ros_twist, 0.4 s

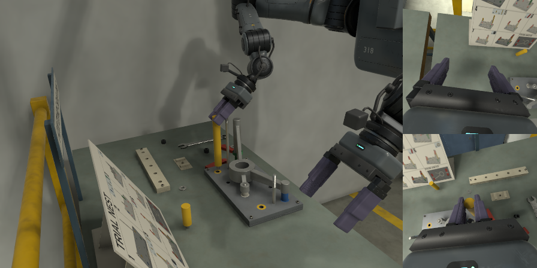R 528 -219 209, 75 0 -66, 0 -100 0, 23. L 570 317 242, 66 -9 -74, -13 -99 0, 92. Camera 919 677 587, -32 -86 -40, -92 38 -6

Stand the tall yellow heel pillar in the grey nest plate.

right_twist: {linear: {x: 0.010, y: 0.005, z: -0.015}, angular: {x: 0.00, y: 0.00, z: 0.00}}
right_gripper: {position: 0.000}
left_twist: {linear: {x: 0.000, y: 0.000, z: 0.000}, angular: {x: 0.00, y: 0.00, z: 0.00}}
left_gripper: {position: 0.092}
